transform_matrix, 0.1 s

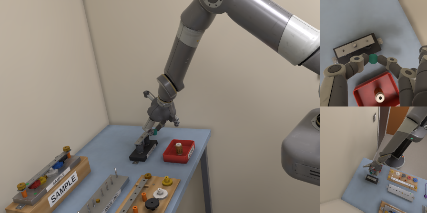R 756 -12 952, 53 -11 -84, -12 -99 6, 16, tips 0 -22 176, 30 107 171, 0 18 178, -30 102 173. Base. Camera -104 815 1527, 65 -66 -37, -74 -66 -13
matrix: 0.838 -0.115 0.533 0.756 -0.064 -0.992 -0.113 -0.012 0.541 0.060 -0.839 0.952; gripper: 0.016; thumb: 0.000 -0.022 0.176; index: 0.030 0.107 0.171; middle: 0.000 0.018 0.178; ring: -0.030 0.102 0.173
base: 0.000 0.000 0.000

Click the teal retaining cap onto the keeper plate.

matrix: 0.833 -0.182 0.522 0.768 -0.118 -0.981 -0.155 0.022 0.540 0.068 -0.839 0.971; gripper: 0.002; thumb: 0.000 -0.003 0.168; middle: 0.000 -0.010 0.164; ring: -0.030 0.099 0.175
